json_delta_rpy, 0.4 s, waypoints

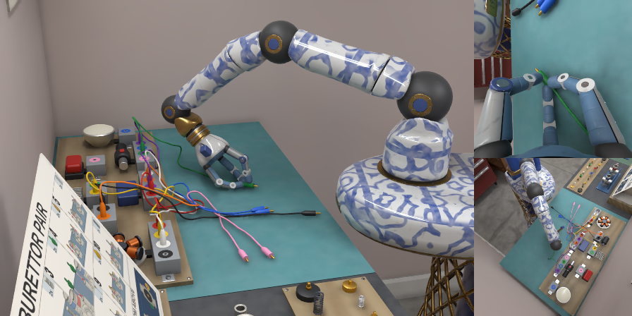R 448 -114 825, -67 32 -67, 60 -28 -74, 15, tips 0 -27 144, 8 -5 139, -9 -6 139. Base. Camera 407 1186 1476, 4 -91 -41, -100 -4 1

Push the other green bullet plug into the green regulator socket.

{"arm": {"position": {"x": 37.1, "y": 10.3, "z": 72.6}, "rotation": {"roll": 1.5, "pitch": -12.2, "yaw": 0.6}, "grip": 0.09, "thumb": {"thumb_x": 0.0, "thumb_y": 1.0, "thumb_z": 1.2}, "index": {"index_x": -18.0, "index_y": 0.8, "index_z": -10.7}, "middle": {"middle_x": 16.0, "middle_y": 1.7, "middle_z": -8.3}}, "base": {"forward": 0.1, "left": 0.0, "turn_left": 0.0}}
